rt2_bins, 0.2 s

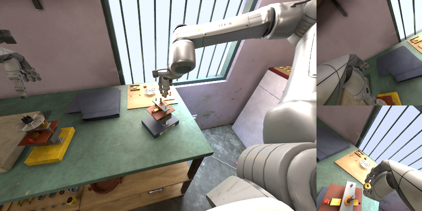R 543 -285 162, 2 0 -100, 97 -22 2, 15, tips 16 36 134, 26 67 135, 6 67 135, -11 47 60. L 658 190 275, 0 0 -100, -100 0 0, 104, tips 9 10 133, 25 -112 135, 6 -113 135, -11 -113 131. Base. Head -27 41. Camera 131 -39 496, 67 -35 -65, -46 -89 0

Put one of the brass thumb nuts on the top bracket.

0 103 140 149 128 128 105 254 128 128 128 128 128 128 128 128 128 128 128 128 128 128 128 128 128 128 0 128 128 128 128 128 128 128 128 128 128 128 128 128 128 128 128 128
